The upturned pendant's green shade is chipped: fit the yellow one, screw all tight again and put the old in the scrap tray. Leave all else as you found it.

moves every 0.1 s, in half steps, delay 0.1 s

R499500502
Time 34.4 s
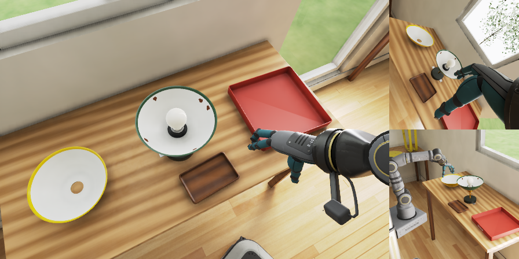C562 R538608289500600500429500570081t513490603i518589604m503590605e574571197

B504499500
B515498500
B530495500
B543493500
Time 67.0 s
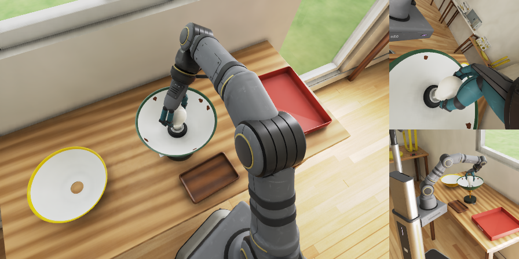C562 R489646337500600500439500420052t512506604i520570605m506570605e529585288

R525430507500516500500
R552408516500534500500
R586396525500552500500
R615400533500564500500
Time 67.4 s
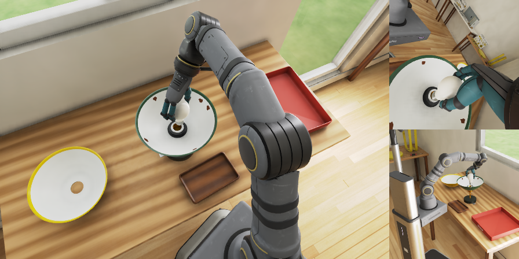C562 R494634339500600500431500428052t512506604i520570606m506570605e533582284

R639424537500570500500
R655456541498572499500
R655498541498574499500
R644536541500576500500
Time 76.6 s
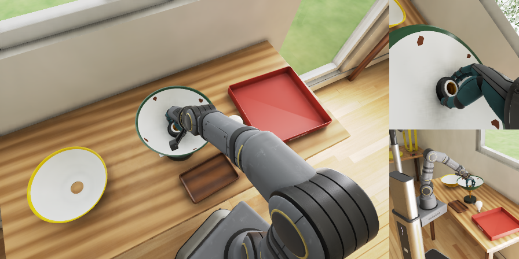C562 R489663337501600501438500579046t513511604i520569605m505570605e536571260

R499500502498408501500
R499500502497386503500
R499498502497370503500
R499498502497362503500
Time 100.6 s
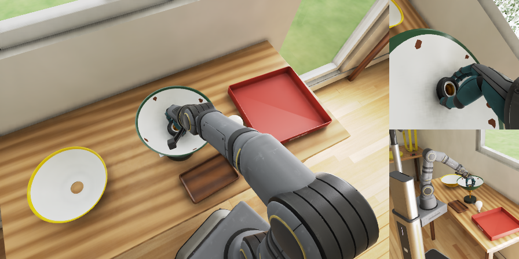C562 R488661337502600500439501579046t514510604i520569605m505570605e535571259

R503498503499424504500
R501498502499410502500
R501498502498390501500
R501498502498372501500t498519497i499488498
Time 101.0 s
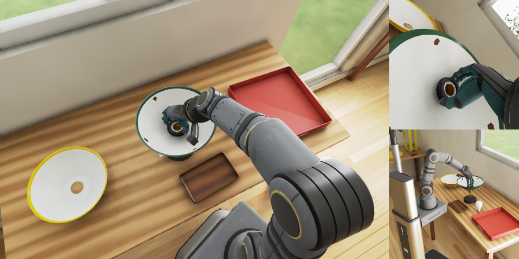C562 R488661337501600501408501540046t514510604i520568605m505570606e537573266

R501498502498362501500
R501498502499358502500e510558610
R503498503500358500500
R503498505498370499500
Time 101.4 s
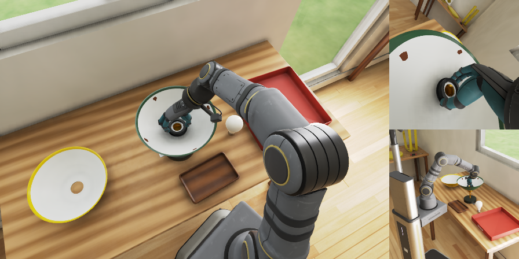C562 R488661337500600501408500461046t512509605i520567605m505569605e538581284

R503498505498392499500t500521496i499491499m501488497
R501498504498426499500
R501496502498458499500
hold
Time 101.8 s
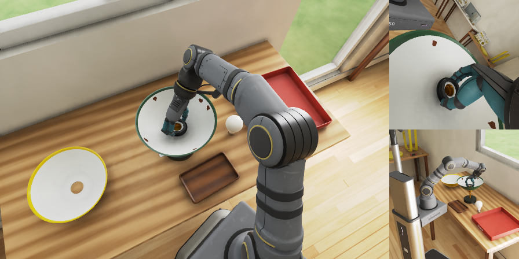C562 R489661337500600500439500421046t511510604i521568605m506569606e535589293

R499496502500496500500
Rt502520497i498490499m499487497
hold
hold
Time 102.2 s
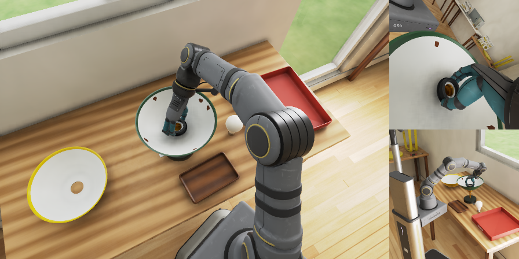C562 R489660337500600501440500420046t511510604i520568605m505569606e535589293

R499482502t503520497
R496464499500506500500
R479438484500526500500
R458420464500552500500
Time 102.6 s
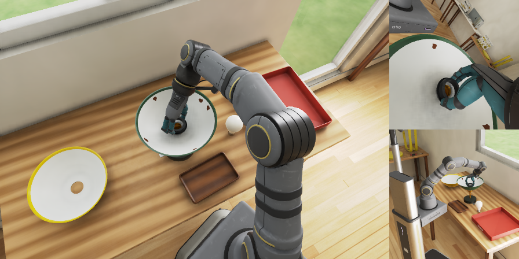C562 R488655337500600501437500422046t513509604i520568605m505569606e535587291

R429412440500582500500
R406416419500606500500
R385438403498620499500
R377464395498624501500
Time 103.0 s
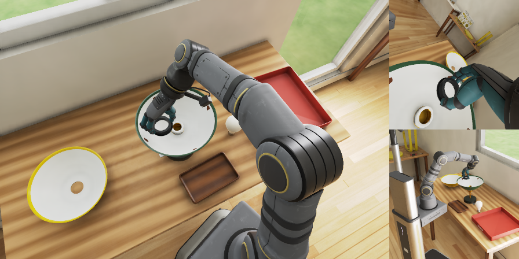C562 R474642325501600501406501466046t513509604i520568605m505569606e535575271

R389496404499616502500
R406522419499608502500
R426538437501598502500
R447548457501582502500
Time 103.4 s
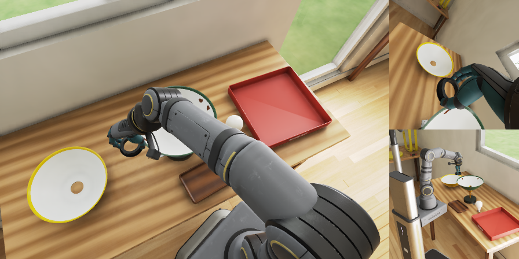C562 R457643310502600499405502530046t513509604i520568605m505569606e533571252

R466552472501566502500
R477556484501556502500
R483558487500552500500
R485562488499554502500
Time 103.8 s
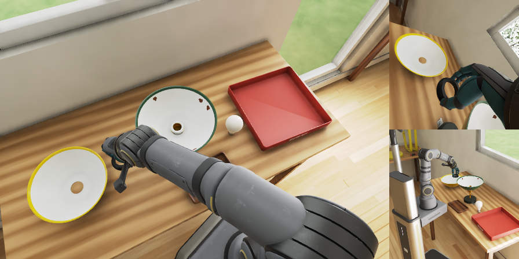C562 R452653306501600500422501562046t513509604i520568605m505568605e532571252

R489570493499558502500
R494580498501562502500
R497588503502564501500
R497602503504572501500
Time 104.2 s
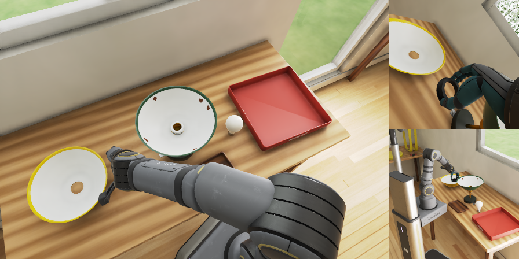C562 R451666305501600498447502585046t513509604i520568605m505568605e526573261

R497624503504588501500
R499634504504592501500
R501628502504582501500
R501602502502558501500
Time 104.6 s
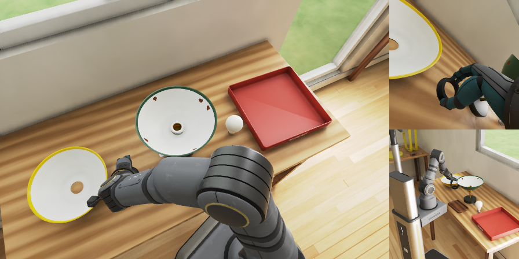C562 R451687305500600499493501600046t513509604i520568605m505568605e509583272

R502570501502534501500
R502542501
R502520501
hold
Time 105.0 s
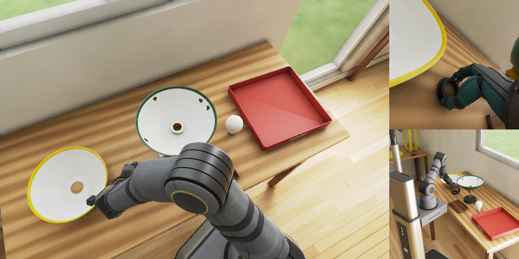C562 R451696305500600500508500600046t513509604i520568605m505568605e502590275

hold
Rt501517498i499492499m501491498
Rt500507500i500497500m500496500
Rt500499500i500501500m500501500
Rt500499500
Rt500499500i500502500m500502500
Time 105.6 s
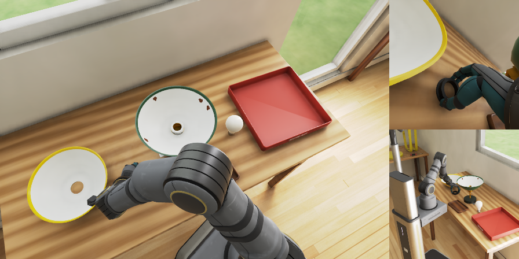C562 R451697305500600500508500600051t513507604i520569605m505570605e502590275

Rt500498500i500503500m500503500
Rt500496500i500506500m500506500
Rt500495500i500506500
Rt500497500m500505500
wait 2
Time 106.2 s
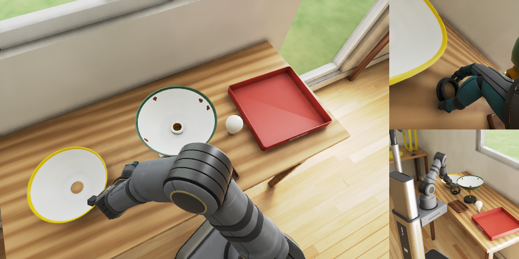C562 R451697305500600500508500600061t513503604i520576605m505576605e502590276

hold
R499498502m501500500
R499486502m500499500
R499468502
R502438501
R502414501t500501500
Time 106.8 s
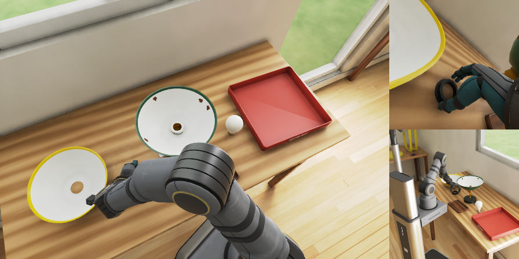C562 R451692305500600500508500600061t513502604i520576605m505576605e504587274

R502414501
R500430500
R500458500
hold
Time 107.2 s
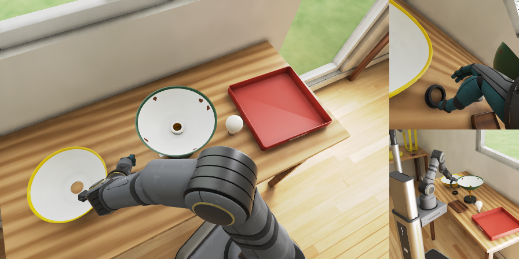C562 R451680305500600500508500600060t513503604i520576605m505576605e510582270

hold
hold
hold
R501486502496488501500t500506500i500495500m500495500
R503470505490474499500t500511500i500490500m500489500
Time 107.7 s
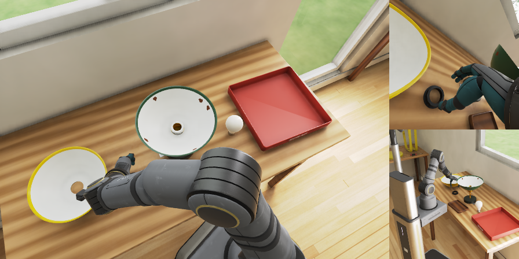C562 R451679305500600500506500600058t513504604i520575605m505575605e511581270

R506438508480446497500t500513500i500488500m500488500
R508412510472424495500t500512500i500488500m500488500e585460475
R509394513469408492500t500501500i500499500m500499500e589464478
R509388513470402490500t500507499i499496499m500496499
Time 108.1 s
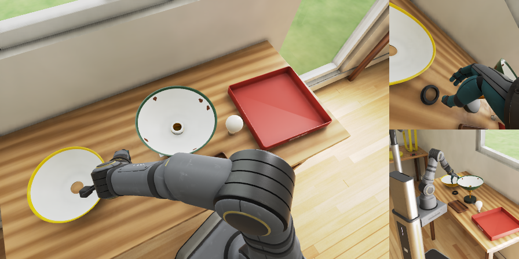C562 R452667305506599487470514594033t513517604i520562605m505562606e523575266

R507384514469398483500t500501500i500496500m500496500
R507378512469388477500t500503500i500495500
R509376513469380469500i500499500m500499500
R517382513473374462500t500508499i499497500m500497499
